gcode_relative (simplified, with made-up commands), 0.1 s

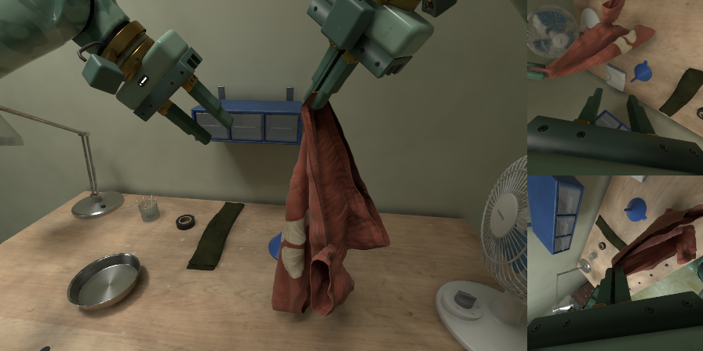R 490 -12 1346, 41 39 -83, -51 -65 -56, 3. L 495 137 1297, 30 -61 -74, 16 79 -59, 41. Base. Head 8 27. Camera 161 13 1393, 88 13 -46, 14 -99 0

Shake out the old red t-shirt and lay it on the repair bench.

T1 G91 G1 X-0.5 Y-1.1 Z2.1 A0.8 B0.8 C-1.2 S5.1
T2 G91 G1 X-0.4 Y2.1 Z0.2 A-0.2 B-0.5 C-0.8 S40.9
